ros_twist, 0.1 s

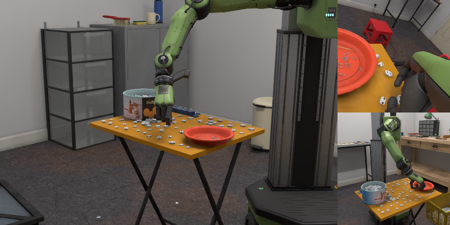R 314 -624 43, 2 7 -100, 99 -13 1, 11, tips 17 28 107, 18 66 108, 6 43 74, -10 40 66. Base. Camera 1751 -693 444, -97 5 -24, 5 100 1

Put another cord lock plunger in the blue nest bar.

twist: {linear: {x: -0.002, y: -0.002, z: -0.111}, angular: {x: -0.03, y: -0.01, z: 0.00}}
gripper: {position: 0.010}
thumb: {thumb_x: 0.000, thumb_y: 0.000, thumb_z: 0.000}
index: {index_x: 0.000, index_y: 0.000, index_z: 0.000}
middle: {middle_x: 0.000, middle_y: 0.000, middle_z: 0.000}
ring: {ring_x: 0.000, ring_y: 0.000, ring_z: 0.000}
cmd_vel: {linear: {x: 0.000, y: 0.000}, angular: {z: 0.00}}
